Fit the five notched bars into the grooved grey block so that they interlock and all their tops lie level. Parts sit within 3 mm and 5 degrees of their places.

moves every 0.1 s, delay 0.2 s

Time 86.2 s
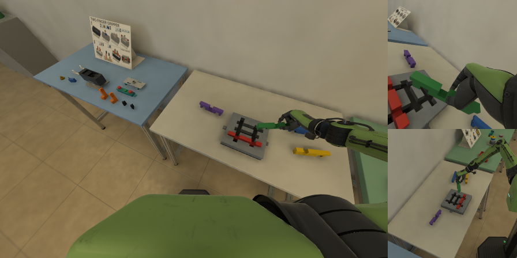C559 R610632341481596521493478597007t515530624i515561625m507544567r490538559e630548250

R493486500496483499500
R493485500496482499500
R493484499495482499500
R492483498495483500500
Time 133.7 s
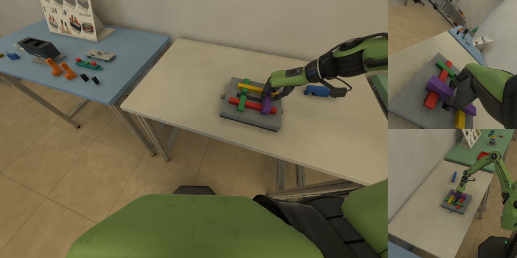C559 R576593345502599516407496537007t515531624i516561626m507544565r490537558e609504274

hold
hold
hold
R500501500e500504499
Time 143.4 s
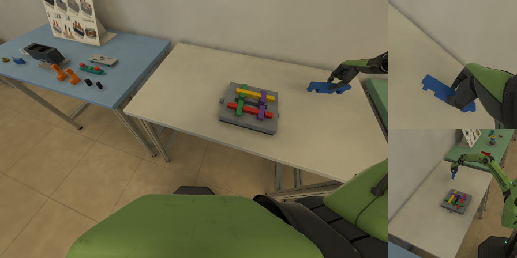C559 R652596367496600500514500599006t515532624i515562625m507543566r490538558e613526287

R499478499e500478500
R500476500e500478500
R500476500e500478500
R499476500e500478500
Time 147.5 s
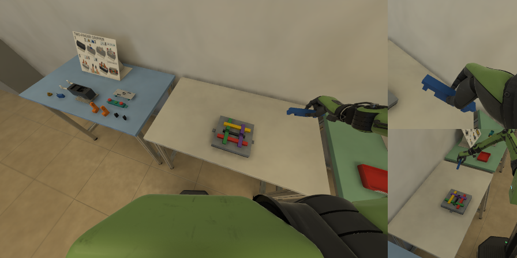C559 R637624350498595530516471594006t515532624i515562625m507543566r490538558e629544252

R460531488505508498500
R458529493503508498500
R456529497501508499500
R455527502498508500500
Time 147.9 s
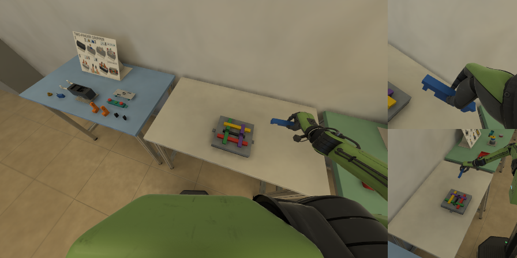C559 R621638343505591541525459588006t515532624i515562625m507543566r490538558e625577235

R453526506494507501500
R452523509491506502500
R451522511489504503500
R451520514487501504500
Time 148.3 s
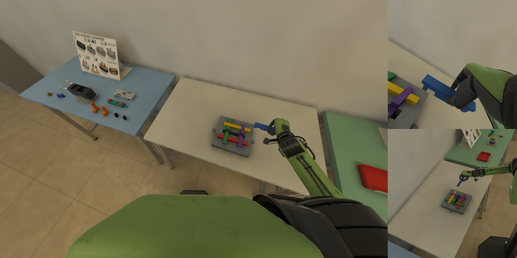C559 R603649344510592538535461585006t515532624i515562625m507543566r490538558e604610232

R452518515485499505500
R456515515485498506500
R460512513486497506500
R468508510489497505500
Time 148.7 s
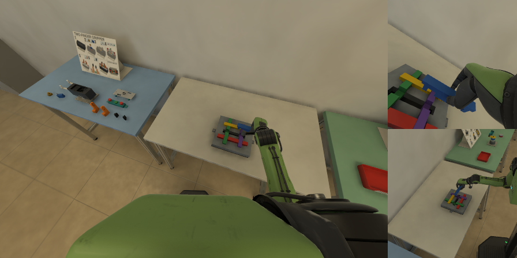C559 R583658349505598519539480590006t515532624i515562625m507543566r490538558e578628244

R476504507492497504500
R486502503496498502500
hold
hold
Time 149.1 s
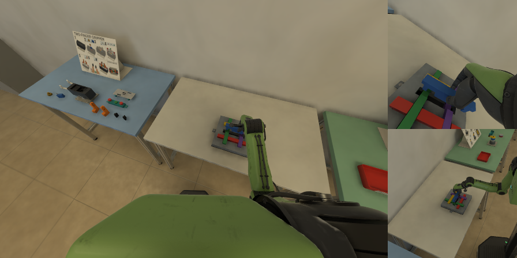C559 R569662353498600503536498593006t515532624i515562625m507543566r490538558e564631256

R500500500500500500500
hold
hold
hold
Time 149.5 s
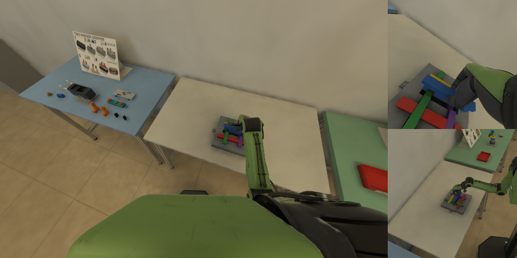C559 R567662353498600502535499594006t515532624i515562625m507543566r490538558e563631257

R500503500
R500506500499500500500
R500508500
R500508501
R500510500
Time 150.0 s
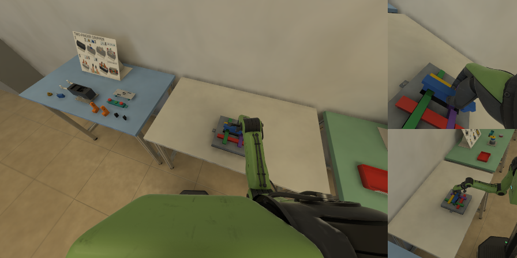C559 R567664353497600501535500594006t515532624i515562625m507543566r490538558e563631257

R500509500500500501500
R500507500
R500506499
hold
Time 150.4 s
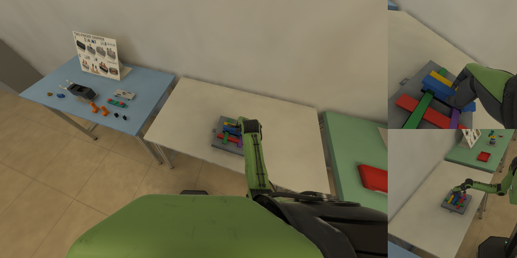C559 R567668353497600501535500594006t515532624i515562625m507543566r490538558e562631257

R500501500
hold
hold
hold
hold
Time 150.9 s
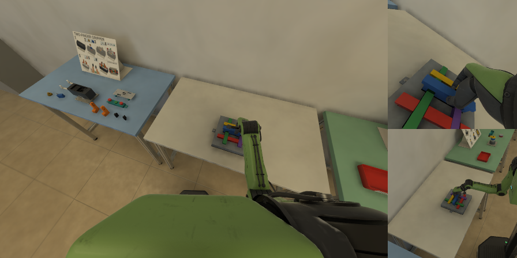C559 R567669353497600501535500594006t515532624i515562625m507543566r490538558e562631257

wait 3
R500502499
R500504499
R500506499
R499505500
R500505500
R500505500
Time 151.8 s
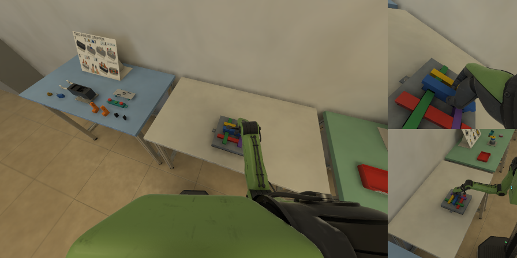C559 R567671353496600501535501594006t515532624i515562625m507543566r490538558e562632256

R500504500
hold
hold
R500500500
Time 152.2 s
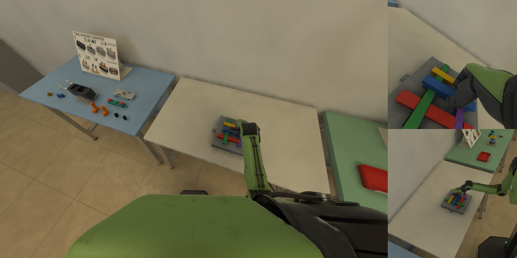C559 R567673353496600501535501594006t515532624i515562625m507543566r490538558e562632256

hold
R500502500
R500507500e500508499
R499511500e500513499
R499509500e500512499
R500503500
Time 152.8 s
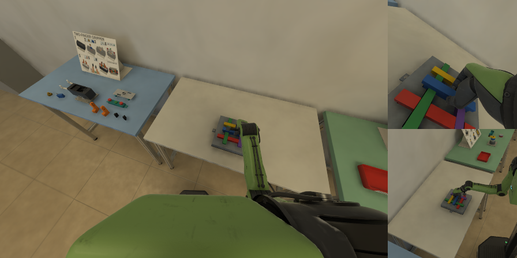C559 R567673353496600501535501594006t515532624i515562625m507543566r490538558e562632256

R500500500
hold
hold
Rt504528489i505474488
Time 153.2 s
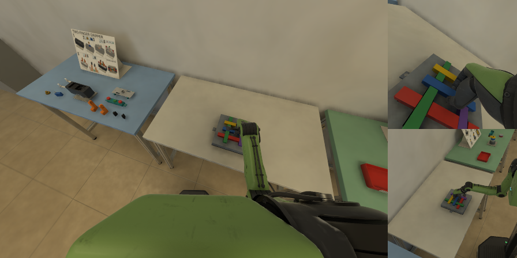C559 R567673353496600501535501594006t515532624i515562625m507543566r490538558e562632256

Rt501513496i502488496
R500499500t500499500i500501500
Rt500498500i500502500
Rt500497500i500502500
R500499500t500497500i500503500
R499494500t500493500i500506500m500500502r500501503
R499487500t501495500i500505500m500499503r500501504
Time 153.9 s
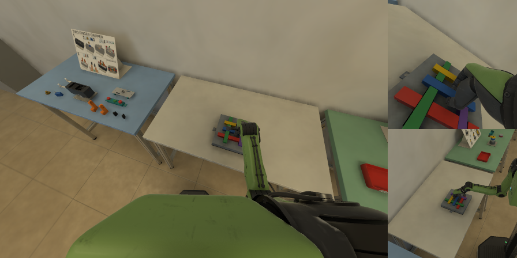C559 R567673353496600501535501594011t515528624i515565625m507543566r490538558e562632256

R500479500500500499500m499500506r500501504
R500474500t500499500m499500506r500502504
R500470500500500499500r500501504
R500469501500500499500r500501503
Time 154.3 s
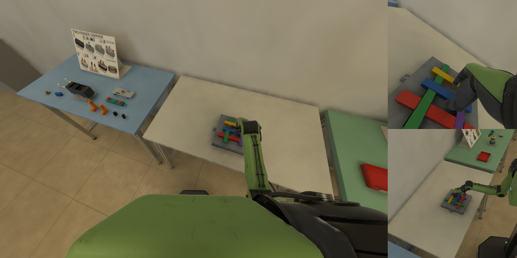C559 R567666353497600501535500594019t515523624i515571625m506543571r490539563e563631257

R500471501500500499500m500501501
R499474500500500499500
R499479499
R500484500500500499500
